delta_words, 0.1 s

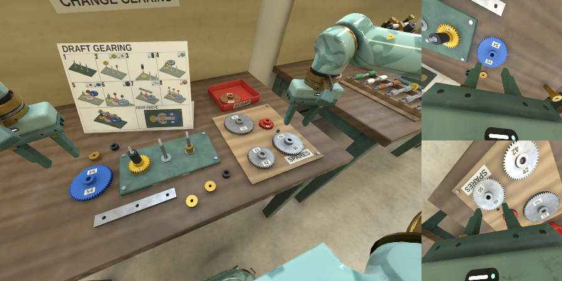R 263 307 349, 0 100 0, -100 0 9, 45. L -350 287 201, 0 100 1, -86 0 -52, 45. Base. Camera 412, 0 75 66, 100 0 0

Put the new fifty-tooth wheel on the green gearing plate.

R right 8 down 39 near 9 tipnear 1 ccw 2 L right 0 B500500500
